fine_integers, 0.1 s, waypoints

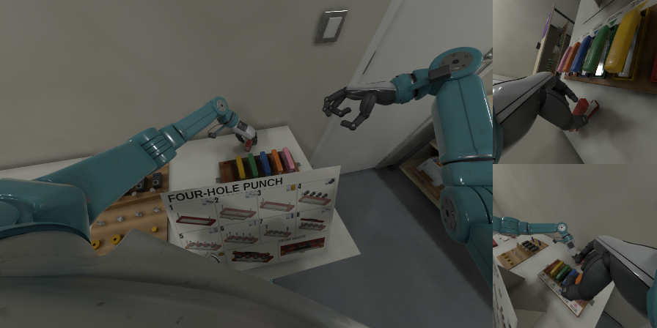R 541 -80 300, -57 42 -71, 60 80 0, 19, tips 17 23 106, 17 71 108, 6 44 74. L 632 188 46, 34 0 -94, -2 100 0, 21, tips 15 -22 124, 15 -72 125, 7 -44 74. Base. Camera 134 24 586, 56 20 -80, 33 -94 0
54120,-7959,30031,-7531,-22579,-3082,1865,1692,2340,10640,1704,7058,10765,649,4352,7391,63199,18846,4632,-357,27983,-7,2104,1532,-2177,12423,1534,-7191,12544,662,-4371,7446,0,0,0

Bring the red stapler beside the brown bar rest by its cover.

54101,-7959,29986,-7456,-22579,-3099,1849,1767,2428,10631,1719,7073,10698,651,4339,7326,63113,18750,4225,-551,27990,53,2052,1605,-2225,12423,1532,-7183,12540,660,-4377,7464,21,-32,-6
